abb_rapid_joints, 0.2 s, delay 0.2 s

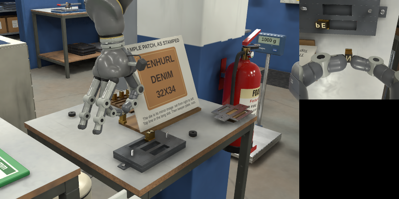R joints 0 37 -5 100 -10 58 -77, 585 -29 104, -12 3 -99, 59 80 -5, 4, tips 0 -16 158, 30 107 170, 0 12 161, -30 107 170. Torso joints 791. Base. Camera 418 760 446, 11 -93 -35, -99 -12 1
MoveAbsJ [-0.2,37.2,-5.3,100.4,-9.6,58.1,-77.2], vmax, fine, tool0;
g_MoveTo 4.3;
Set_thumb [0.0,-15.6,158.2];
Set_index [30.3,106.9,169.7];
Set_middle [0.0,12.0,161.0];
Set_ring [-30.3,107.4,169.9];
Set_torso [790.7];
Set_base [0.0,0.0,0.0];

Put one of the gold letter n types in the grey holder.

MoveAbsJ [0.0,34.1,-5.2,111.9,-7.5,47.6,-74.6], vmax, fine, tool0;
g_MoveTo 0.0;
Set_thumb [0.0,-13.1,157.1];
Set_index [30.3,107.3,169.8];
Set_middle [0.0,7.8,158.5];
Set_ring [-30.3,107.6,169.7];
Set_base [0.2,0.0,0.0];
